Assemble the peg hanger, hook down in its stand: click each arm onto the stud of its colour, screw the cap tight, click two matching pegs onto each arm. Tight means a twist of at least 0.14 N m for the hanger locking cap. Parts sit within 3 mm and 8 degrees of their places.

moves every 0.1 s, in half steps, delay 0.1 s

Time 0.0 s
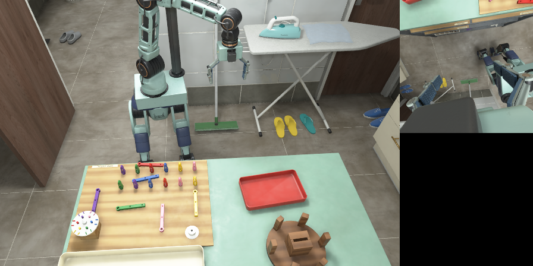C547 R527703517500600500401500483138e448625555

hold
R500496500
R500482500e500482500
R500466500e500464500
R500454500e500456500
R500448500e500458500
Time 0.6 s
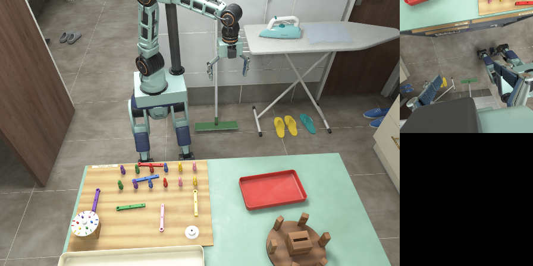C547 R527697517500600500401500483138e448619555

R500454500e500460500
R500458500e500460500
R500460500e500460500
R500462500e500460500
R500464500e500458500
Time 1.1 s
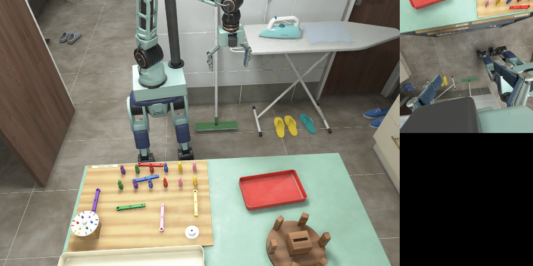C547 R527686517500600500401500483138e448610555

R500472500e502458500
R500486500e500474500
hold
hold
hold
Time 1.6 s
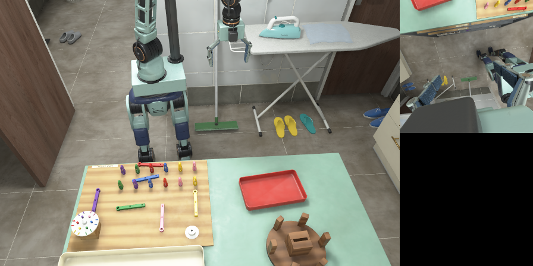C547 R527681517500600501401500483138e448602555

hold
hold
B500501500
B501503500
B502506499
B503509498
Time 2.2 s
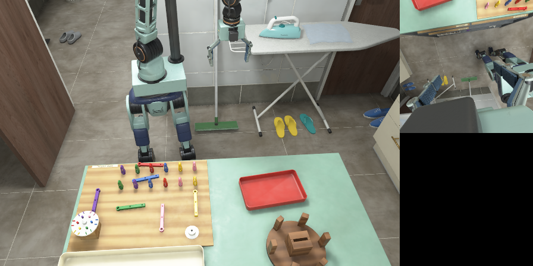C547 R528681517500600500401500483138e449602555

B503512498
B504514498
B505517498
B506520497
B507522497
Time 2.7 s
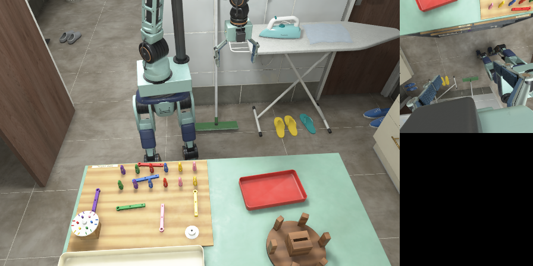C547 R535681515500600500401500484138e456602554

B507524496
B508526496
B508528496
B509530496
B510531495
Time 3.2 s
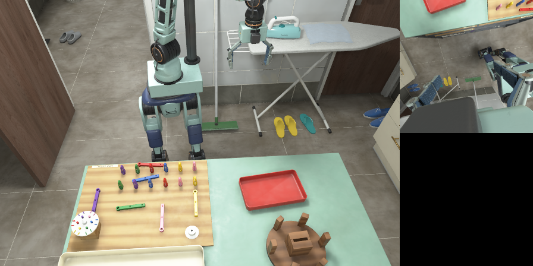C547 R549681512500600501401500486138e470602552

B510533495
B511535495
B511536495
B511537494
B511538494
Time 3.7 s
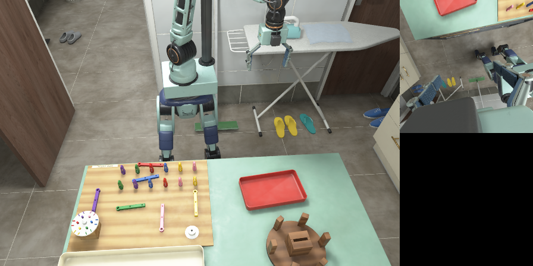C547 R567681507500600500401500488138e488602548

B512539494
R502500500 B512539494
B512540494
B512539494
B512539494
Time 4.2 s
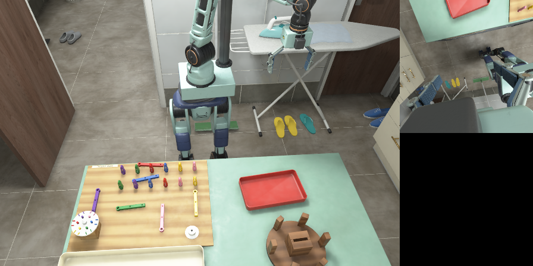C547 R590681500500600501400500490138e514602543

B512539494
B512539495
B511538495
B511537494
B511537494
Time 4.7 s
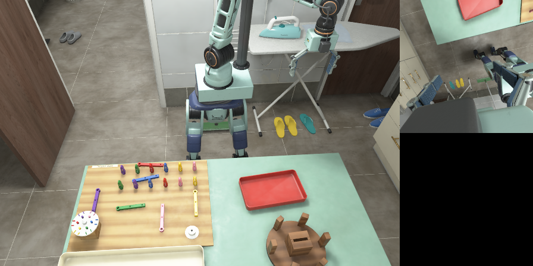C547 R610681494500600501400500492138e536602539

B511535495
B510534495
B510532495
B509531495
B509529496
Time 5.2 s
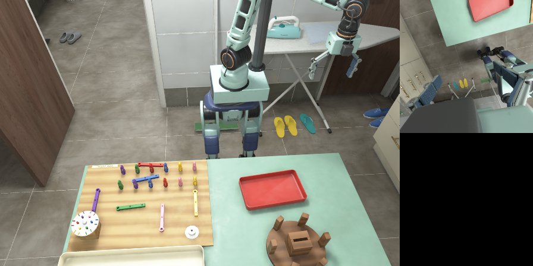C547 R626681488500600501400500494138e550602535

B508527496
B507524497
B507522497
B506520497
B505517497
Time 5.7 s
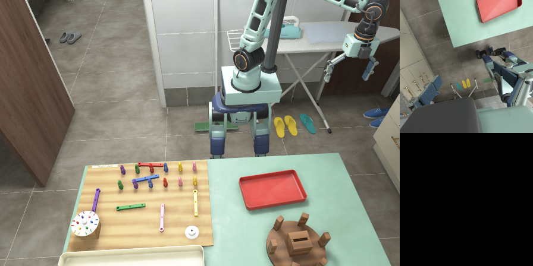C547 R639681484500600501400500495138e565602531

B504514498
B504512498
B503510498
B502507499
B501504500
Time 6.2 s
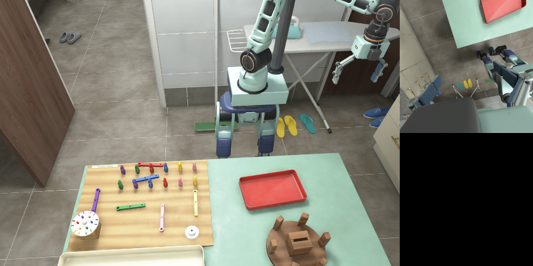C547 R646681481500600501400500496138e572602529

hold
hold
R481518490500510500460
R462540480500522500460
R442558468500532500460
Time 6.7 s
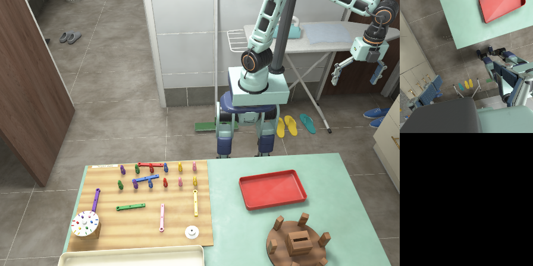C547 R642685479500600501400500504131e572602530

R427572460500538500460
R421578459500542500460
R419578459498544500460
R421578459498542500460
R421578457500542500460
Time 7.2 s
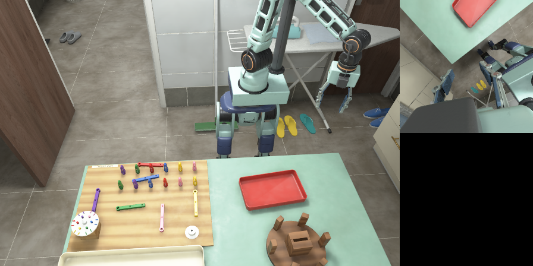C547 R622706468500600501409500542061e569602530

R421578457500542500500
R421578459498544500500
R421576461498544502500
R421576459498542502500
R423578458498542500500
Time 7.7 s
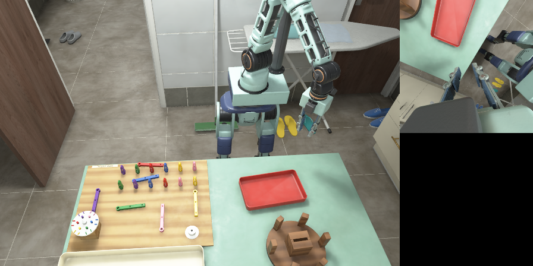C547 R600727457500600501433499575036e570604519

R421580459498542500500
R421578459498542500500
R423576456498542500500
R423580458498542500500
R425580460498540502500
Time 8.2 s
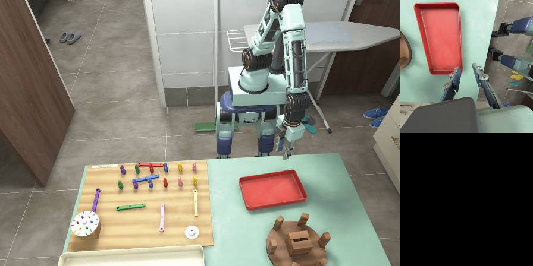C547 R578749445501600501468500595036e571611499

R442576470498530502500
R464570480498520500500
R481552488498510500500
R494532497498504500500
R502514500
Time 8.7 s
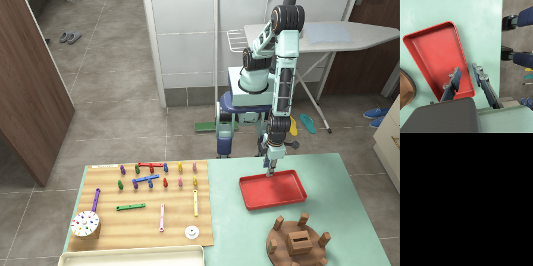C547 R569766440500600500486500599036e570620485

hold
hold
hold
R498510500500498500500
R498522498500496500500
R498534498
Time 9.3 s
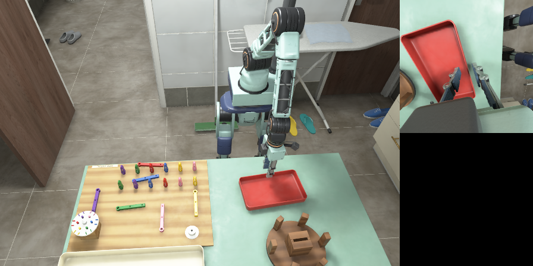C547 R569767440500600500485500599036e570621484

R500538500
R500534500
R500526500
hold
R500502500
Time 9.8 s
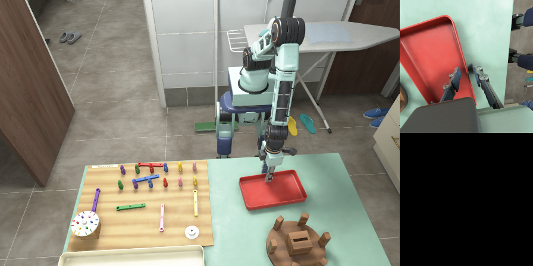C547 R569776440500600500484500599036e570626478

hold
R500500500500500500464
hold
hold
hold
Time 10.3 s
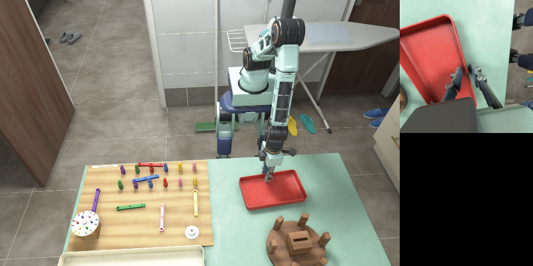C547 R569776440500600500484500599016e570626477

hold
hold
hold
hold
R504500504
R513500507
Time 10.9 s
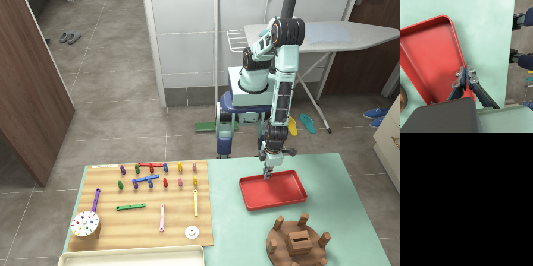C547 R569776440500600500484500599002e570626477

R528500515
R543500523
R554500530
R556500530
R556502530
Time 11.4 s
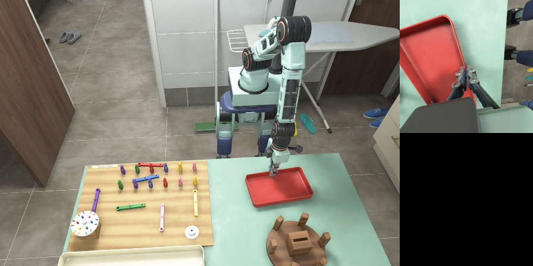C547 R579776446500600500484500599002e578625481

R556502530
R556502534
R556502532
R558502532
R556502532500502500500
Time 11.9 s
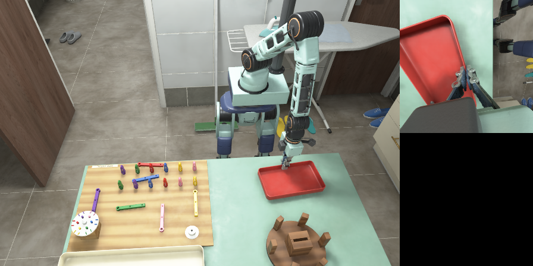C547 R593776453500600500484500599002e587624485

R556502532
R556502530
R558502530
R558502530
R549502527
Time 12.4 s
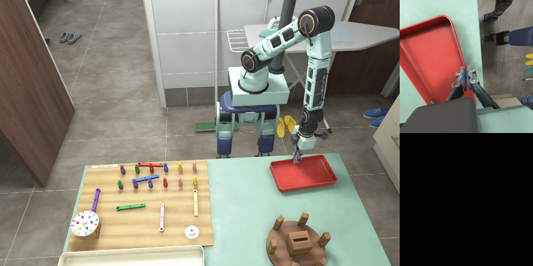C547 R609776463500600500485500599002e599624493

R534502518
R517502510502500500530
R506502503
R502502500500500500500
R500500500
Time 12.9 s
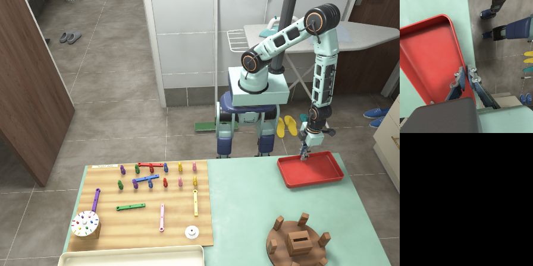C547 R616776466500600500485500599022e603624495

hold
hold
hold
hold
R500470500
R497438492500498500528
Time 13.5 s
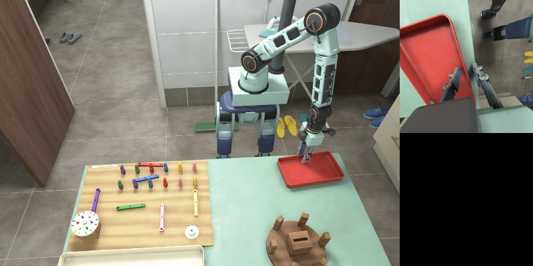C547 R616776466500600500485500599036e602623497

R485424459500482500500
R473432423502464500500e445478492
R462448394502452500500e444494466
R456464382502446502500e454510451
R458470380502444502500
